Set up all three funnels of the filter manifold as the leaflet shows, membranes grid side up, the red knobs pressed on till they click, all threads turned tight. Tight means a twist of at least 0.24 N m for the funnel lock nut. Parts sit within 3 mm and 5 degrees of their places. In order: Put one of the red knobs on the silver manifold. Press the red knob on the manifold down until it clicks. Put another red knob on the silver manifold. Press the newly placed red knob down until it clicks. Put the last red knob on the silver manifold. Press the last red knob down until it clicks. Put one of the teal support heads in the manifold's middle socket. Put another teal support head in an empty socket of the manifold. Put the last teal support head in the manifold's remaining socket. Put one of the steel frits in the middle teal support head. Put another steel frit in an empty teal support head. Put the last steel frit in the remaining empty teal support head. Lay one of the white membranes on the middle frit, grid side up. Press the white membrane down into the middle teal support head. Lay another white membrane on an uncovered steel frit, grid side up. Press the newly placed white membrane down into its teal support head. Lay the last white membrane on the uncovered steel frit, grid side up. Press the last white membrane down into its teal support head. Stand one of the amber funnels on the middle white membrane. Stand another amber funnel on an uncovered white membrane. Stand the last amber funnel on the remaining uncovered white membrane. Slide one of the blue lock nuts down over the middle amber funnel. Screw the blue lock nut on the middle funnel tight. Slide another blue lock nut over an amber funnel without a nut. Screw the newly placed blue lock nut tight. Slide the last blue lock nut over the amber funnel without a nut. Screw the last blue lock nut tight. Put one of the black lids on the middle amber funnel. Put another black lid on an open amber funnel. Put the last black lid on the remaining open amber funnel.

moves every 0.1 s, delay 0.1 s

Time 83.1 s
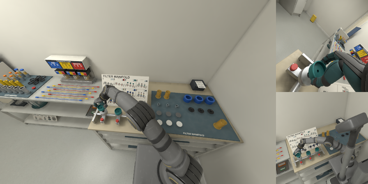C547 R431649350500600500401500515050t513508605i518570606m503571605e505577292

hold
hold
hold
R501506500
R502513500
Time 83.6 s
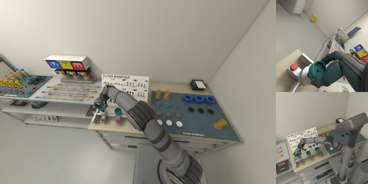C547 R431649350500600500401500515050t513508605i518570606m503571605e505577292

R502519500
R502521500
R501520500
R501519500
R501513500
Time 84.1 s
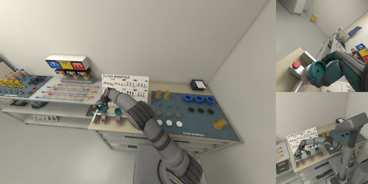C547 R431658349500600500401500515050t513508605i518570606m503571605e504580294

hold
hold
hold
Rt500506500i500496500m500498500
R501499500t500499500i500499500m500499500
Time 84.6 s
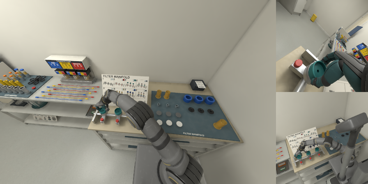C547 R431659350500600500401500516050t513508605i518570606m503571606e504580294

Ri500501500m500501500
R502496500t500499500i500502500m500502500
R504486500t500498500i500502500m500503500
R510476501t500497500i500503500m500503500
R527473502t500494500i500506500m500506500
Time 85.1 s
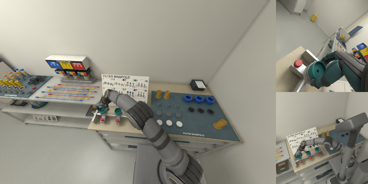C547 R432656349500600500401500515057t513505605i518574606m503574606e505578293

R547479503500501500500e524469492
R562487504e530467493
R569493505500501500500
R570496505500501500500
R571497505500502500500
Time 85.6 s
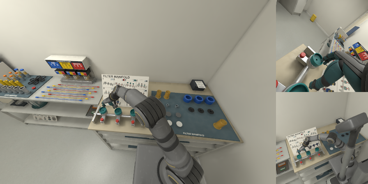C547 R451651351500600500401499517066t513500605i518579606m503579606e517566291

R571497504
R571498504499502500500
R570498504
R570499505500502500500
R570498505e521492496
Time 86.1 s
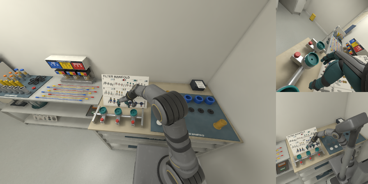C547 R483650353499600500402499519066t513500605i518579606m503579606e529559289

R570498505500502500500
R571498505
R571500505
R571502505500501500500
R570504505500502500500
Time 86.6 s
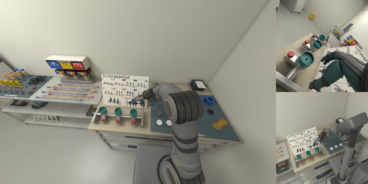C547 R508649355499600501402499521066t513500605i518579606m503579606e538558289

R569508505
R568512504500502500500
R566520504
R562529504500502501500e518519525
R552540504
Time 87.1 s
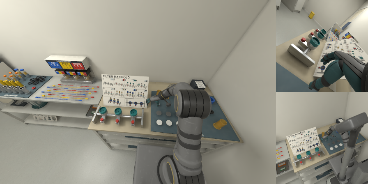C547 R538655357498600501403498524066t513500605i518579606m503579606e546561295

R540548503
R524546502
R512538501
R504524500
hold
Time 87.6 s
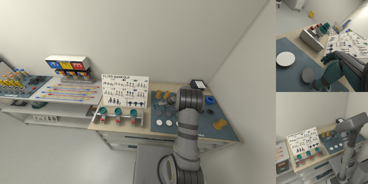C547 R549672358497600501403497524066t513500605i518579606m503579606e551571305

hold
hold
hold
hold
hold
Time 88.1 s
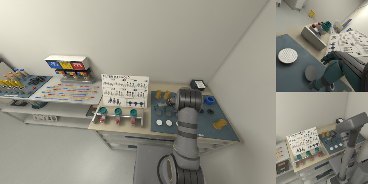C547 R549673358498600501403498524066t513500605i518579606m503579606e551572305

hold
hold
hold
hold
R500500500
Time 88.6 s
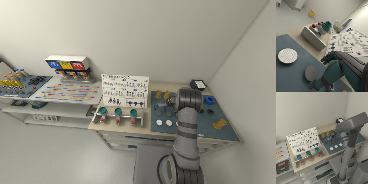C547 R549673358498600501403498524066t513500605i518579606m503579606e551572305

hold
hold
R500509499t500503500i500497500m500497500
R500518498499500500500t500509501i499495501
R500525497t500501500i500500499m500499500
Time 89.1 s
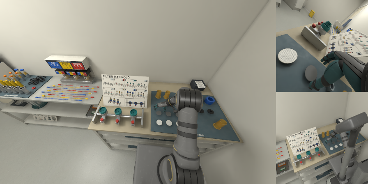C547 R549675358498600501403498525063t513501605i518577606m503577606e551573306

R500525498t500505500i500498500m500498500
R500518499t501519498i500489499m500493499
Rt500501500i500498500m500498500
Rt500493500i500503500m500502500
Rt500488500i500506500
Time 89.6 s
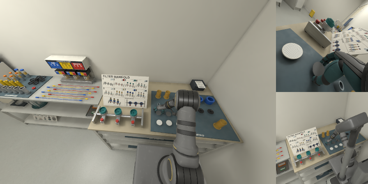C547 R549682357498600500403498525052t513508605i518573606m503574605e552577309

Rt500494500
Ri500501500
R501499500t500504500i500495500m500494500
R502499500t500509500i500489500m500489500
Rt500509500m500493500
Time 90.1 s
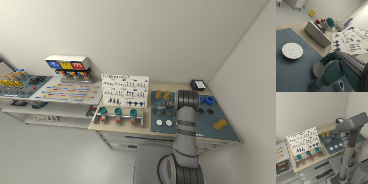C547 R549682357498600500403498525052t513506605i518571606m503570605e553577309

Rt500508500i500496500m500495500
R501499500t500497500m500497500
Rt500499499i500497499m500499499
hold
Rt500502500i500497500m500499500
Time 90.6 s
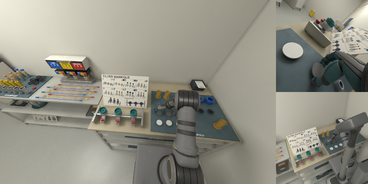C547 R549682357498600500403498525045t513508604i518565605m503566605e553577309

Rt500504500i500497500
Rm500498500
hold
Ri500497500
R500494500
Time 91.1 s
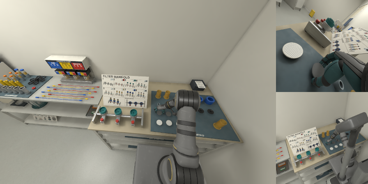C547 R549682357498600500403498525043t513509605i518565605m503564605e553577309

R500484500
R497469500
R494454500500498500500e488474481
R486446498500497500500
R475443497500494500500
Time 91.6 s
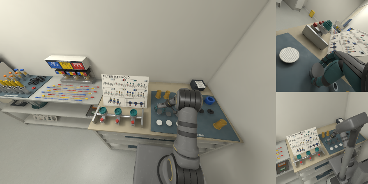C547 R548672357498600500403498524043t513509605i518565606m503564605e550569303

R463449496500492500500
R452458495500489500500
R443470494500487500500
R438481493500485500500
R435488492500485500500
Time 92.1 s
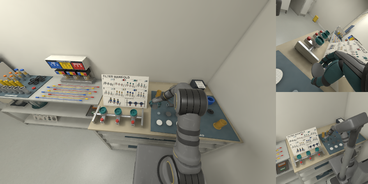C547 R528653355498600500400498508043t513509605i518565606m503564605e543561294

R434491492500485500500
R433493492499485501500
R433493492499484501500e477505501
R434493493500484501500e476507503
R434493493500484500500
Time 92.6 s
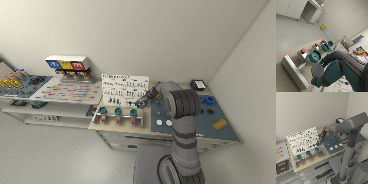C547 R501650352498600499401498486043t513509605i518565606m503564605e534561294

R434493492500485500500
R434493492500485500500
R434493492500485501500
R435495492500485501500
R444500493500487501500
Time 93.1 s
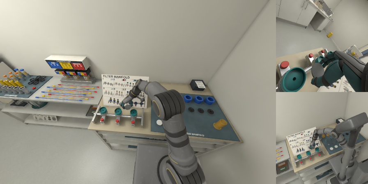C547 R473648349499600499406498465043t513509605i518565606m503564605e524567297

R458506495500490501500
R474508497
Rt501504500m500499500
R496502500
hold
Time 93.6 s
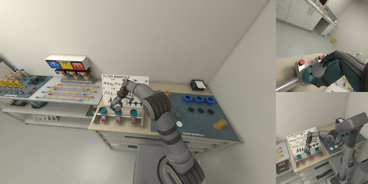C547 R462650347498600498410498457043t513509605i518565606m503564605e519572299

R501500500
hold
hold
R501499500
R501499500500499500500
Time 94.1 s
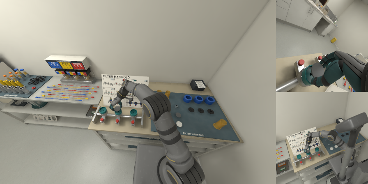C547 R461650347498600499410498457043t513509605i518565606m503564605e519572299

hold
hold
hold
hold
hold
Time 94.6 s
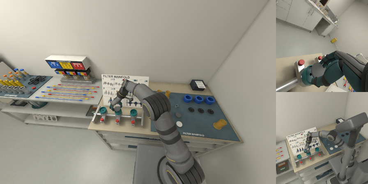C547 R461650347498600499410498456043t513509605i518565606m503564605e519573299

hold
R502499500
hold
hold
hold
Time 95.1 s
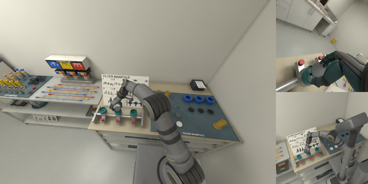C547 R462650347498600499410498456043t513509605i518565606m503564605e519572299

R500505501501500498500
R500510501502500496500
R499513500
R500512500
R501508499
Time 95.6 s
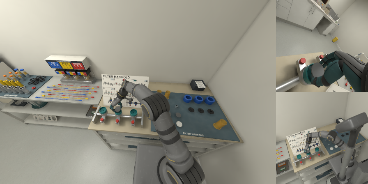C547 R461653347502600500410502456043t513509605i518565606m503564605e518574300

R501505500
hold
hold
R501499500
hold
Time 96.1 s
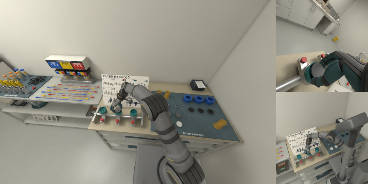C547 R461655347502600500410502456043t513509605i518565606m503564605e518574300

Rt500502500i500498500
R501498500t499500500i500499500m500499500
Rt500499500i500501500m500501500
Rt500498500i500502500m500502500
Rt500498500i500503500m500503500
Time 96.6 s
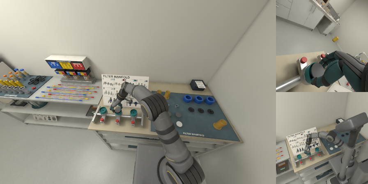C547 R461655347502600500410502456045t513508605i518566606m503565605e518574300

Rt500496500i500505500m500505500
Rt500494500i500509500m500510500
Rt500496500
hold
hold
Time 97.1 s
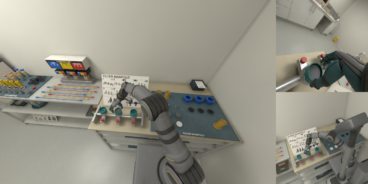C547 R461655347502600500410502456060t513503605i518575606m503575605e518574300

R501499500
hold
R505495500500501500500t500501500
R511488501500503500500e503491493
R525484502500506500500
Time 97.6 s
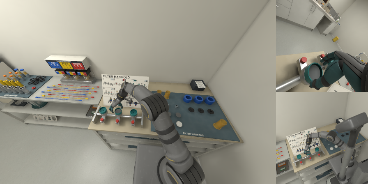C547 R462654347502600500410502457060t513503605i518576606m503575605e518573299

R543485503500510500500
R558490504500513501500
R568494504500516501500
R571497504499516501500
R572498504499517500500
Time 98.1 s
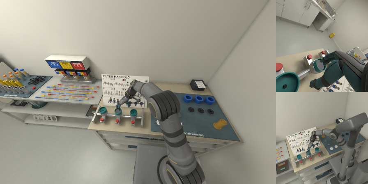C547 R484649349501600500403501474060t513503605i518576606m503575605e528563294

R571498505499517500500
R571498505500517500500e521487490
R571498505500517501500
R572499504500516501500
R572499504500516501500
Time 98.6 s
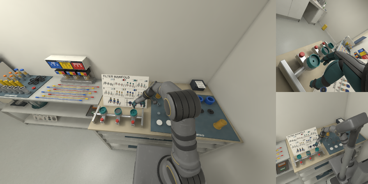C547 R513649351499600500400499498060t513503605i518576606m503575605e538558290

R572499505500516500500
R571499505500517500500
R571500505500517500500
R570503504500517500500
R570508505500517501500
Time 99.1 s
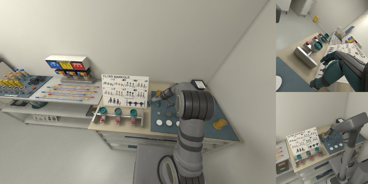C547 R539649353499600500402499519060t513503605i518576606m503575605e546558290

R568516505500516500500e518513516
R565525504500515501500
R556537503500513500500
R544548503500510500500
R529551502500507500500
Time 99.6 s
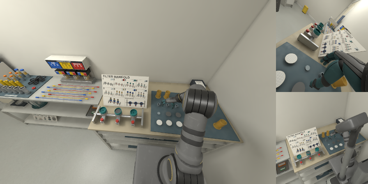C547 R565658355498600500408498539060t513503605i518576606m503575605e555566299

R516545501
R507532500
R502518500
hold
hold
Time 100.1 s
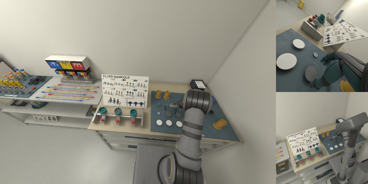C547 R570673355498600500410498544060t513503605i518576606m503575605e559573304

hold
hold
hold
hold
hold
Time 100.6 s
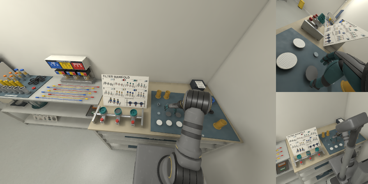C547 R570673355498600501410498544060t513503605i518576606m503575605e559573304

hold
hold
R500500500
hold
R499500500
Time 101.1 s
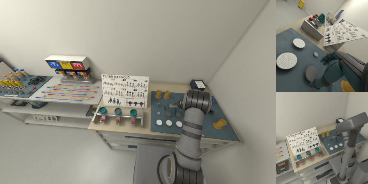C547 R570673355498600501410498544060t513503605i518576606m503575605e559573304

hold
hold
hold
hold
R501509500
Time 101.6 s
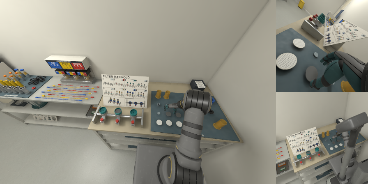C547 R570673355498600501410498543060t513503605i518576606m503575605e559573304

R501518499
R501525499
R500524500
R499517500
R500509500
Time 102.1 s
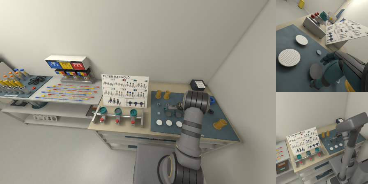C547 R570681355498600501410498543060t513503605i518576606m503575605e561577307

hold
hold
hold
Rt500505500i500496500m500494500
Rt500510500i500490500m500489500
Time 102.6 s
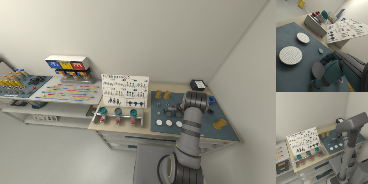C547 R570682355498600501410498544058t513504605i518575606m503574605e561578307

Rt500503500i500498500m500496500
Rt500503500i499499500
Ri500498500m500498500
Rt500504500m500496500
Ri500496500
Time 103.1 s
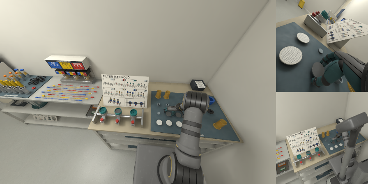C547 R570682355498600501410498544045t513510605i518568606m503567605e561578307

Rt500501500i500499500m501500500
Rt500503500i500498500m501500500
Rm500499500
R500494500e495497499
R500484500t500504500i500497500m500498500
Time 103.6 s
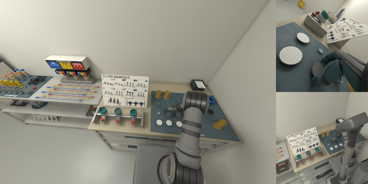C547 R570682355498600501410498543043t513511605i518567606m503566605e561578307

R498469500
R494455500500499500500t500504499
R487445498500497500500
R477443497500495500500
R464449495500492500500
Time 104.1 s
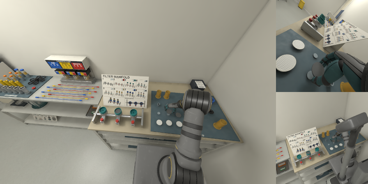C547 R567667355498600501409498542042t512512604i518567606m504566605e556567300

R452460494500489500500
R443473493500487500500
R437484492500486500500e477486484
R435491492500485500500e477490488
R434494492500485500500
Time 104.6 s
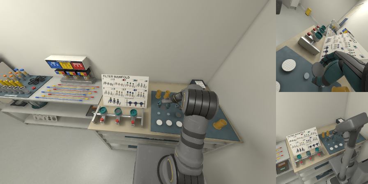C547 R544653352499600501403498525042t512512604i518567606m504566605e547559291

R434495492500485501500
R433495491499485501500
R434495491499485501500
R434495491500485500500
R435495492500485500500
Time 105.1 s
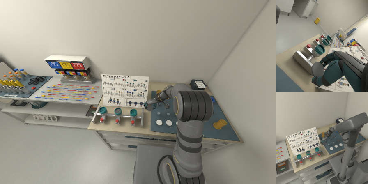C547 R517651348498600500400498504042t512512604i518567606m504566605e540557289

R435495492500486500500
R443496493500487501500
R454496494500490501500
R469497496500493501500
hold
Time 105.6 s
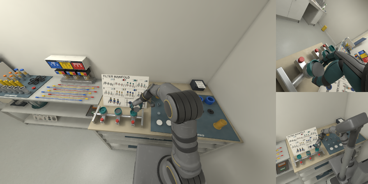C547 R495650345498600500401498487042t512512604i518567606m504566605e534558289

R494499499
hold
hold
hold
hold
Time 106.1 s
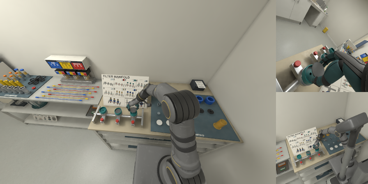C547 R493650345498600500401498486042t512512604i518567606m504566605e533559290

hold
hold
hold
R501506500
R501512501500500501500
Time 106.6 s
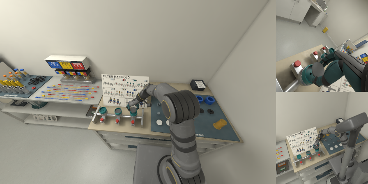C547 R493650345498600500401498486042t512512604i518567606m504566605e533559290

R501516501
R501515501
hold
hold
R501501500
